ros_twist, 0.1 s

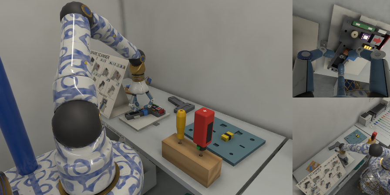R 454 289 842, -1 1 -100, -23 -97 0, 38, tips 0 -27 133, 23 14 132, -24 13 132. Base. Camera -70 -424 1303, 57 71 -42, 77 -64 -5

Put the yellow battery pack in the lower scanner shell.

twist: {linear: {x: 0.013, y: -0.034, z: 0.094}, angular: {x: 0.00, y: 0.00, z: 0.00}}
gripper: {position: 0.037}
thumb: {thumb_x: 0.000, thumb_y: 0.000, thumb_z: 0.000}
index: {index_x: 0.000, index_y: 0.000, index_z: 0.000}
middle: {middle_x: 0.000, middle_y: 0.000, middle_z: 0.000}
cmd_vel: {linear: {x: 0.000, y: 0.000}, angular: {z: 0.00}}
